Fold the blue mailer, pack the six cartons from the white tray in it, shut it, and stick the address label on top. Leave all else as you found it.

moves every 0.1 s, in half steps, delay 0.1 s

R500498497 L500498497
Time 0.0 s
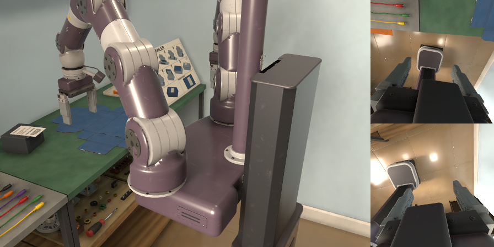C526 R532616580500600501554499584094e531514527 L415615501500600500555500583094e449522452

B501498500
B504492501
R501498499 B508484502
B512476504
B515468505
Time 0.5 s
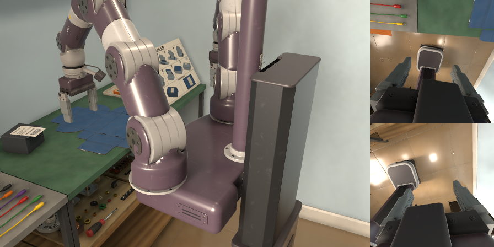C526 R532616583500600501554499584094e531514531 L415615503500600500555500584094e449522455

B519461506
B522455506
B525449507
B527444508
B529440509
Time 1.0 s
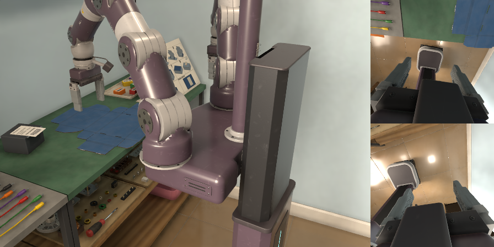C526 R531616610500600501552499585094e532514555 L417615527500600500553500585094e452522477

B531437510
B531436510
B532434510
B532435509
B531436509
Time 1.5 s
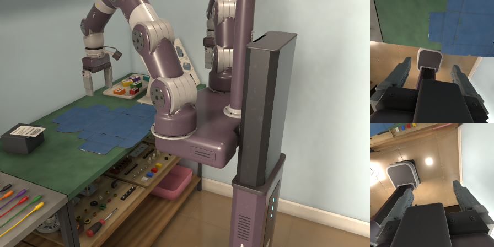C526 R530616648500600500549500587094e532514591 L418615561500600499550500587094e455522511

B530438509
B529442509
B527446508
B524451507
B521457506
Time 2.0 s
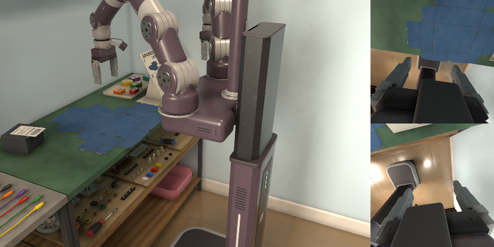C526 R527616682500600500546500589094e531513626 L418615592500600499547501588094e457522544

B517464505
B514471504
B510479503
B506487502
hold
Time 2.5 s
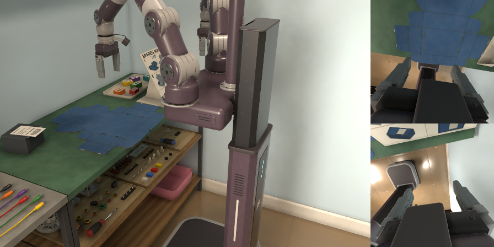C526 R526616700500600500545500589094e531513646 L418615608500600499546501589094e457522562

hold
R494500489500500500488 L499504493502500499487
R461516468501498502500 L493530488505496496500
R425536443501498504488 L486560480506494492487
R405542425502496506500 L480574472508492491500
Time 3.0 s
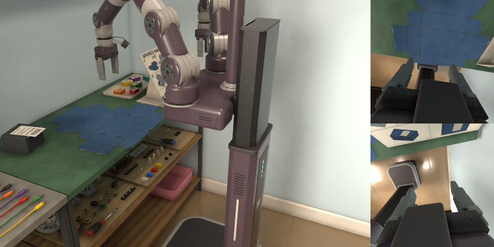C526 R520619696500600501544499590071e529513647 L417619606502600501544498590069e456523563

R402542417502496506488 L479576468509490492487
R403542416502496506500 L481576467509490495500
R405542418502496506488 L483574470509490498487
R406542419501496507500 L483574470510490500500
R404544421502496509489 L482574471510488502489
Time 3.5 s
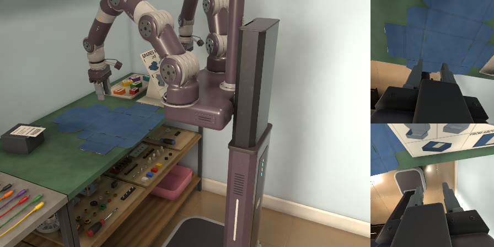C526 R494631676496600503541499591047e517514643 L412640599508599509536489593043e446531563

R403546422504496512500 L483568470507490512500
R404546429509496514489 L487560474506492523492
R419540448511496517500 L490542482506496526500
R437534466514494520500 L494526487505498525500
R447528479515494521500 L497518490503498523500
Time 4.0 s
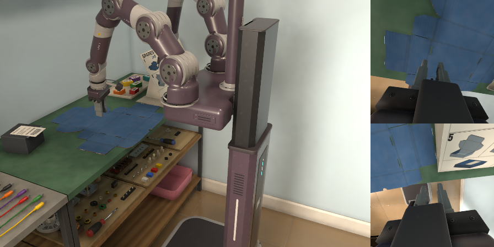C526 R471643660486599510538496592024e500521639 L408655593493599515532487594024e440538563

R446526482518494522492 L498520491503500523492
R446530485520494525500 L495520491502500524500
R444536491521494529500 L494524489503500526500
R442538493520494530493 L496526488503500526493
R430550493511498530500 L496530485504502530500
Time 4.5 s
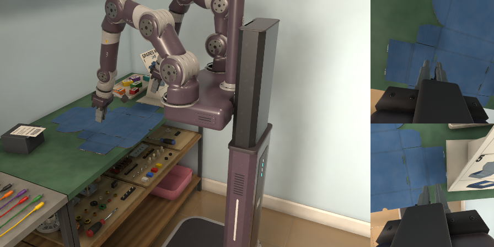C526 R457653657465591525535488593009e502535629 L406662591473594518534492594007e442542564

R411566495500502528491 L493538482503502536493
R401578498493502529500 L490544482504504540500
R403576499491502530500 L492542484504504540500
R435552496493502523500 L497528490503504529500
R475520495 L502510493503502513500
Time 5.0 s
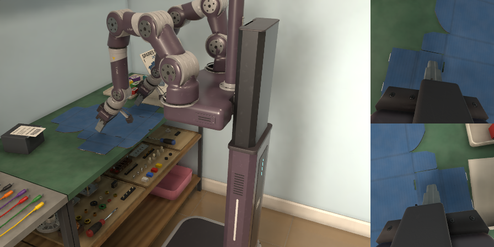C526 R434671656446580524538498592000e492559630 L404672587446581523538499593000e441554568

hold
hold
hold
hold
hold
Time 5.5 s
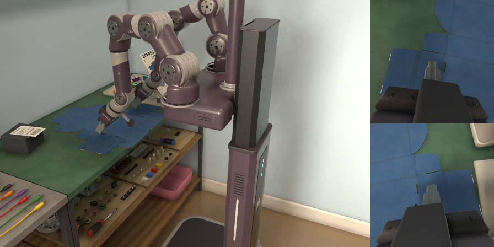C526 R433672656443579524538500592000e490563631 L404672587443579524539500592000e441557569

R501498502 L500498500
hold
hold
R500498500
hold
R500502497 L502506499
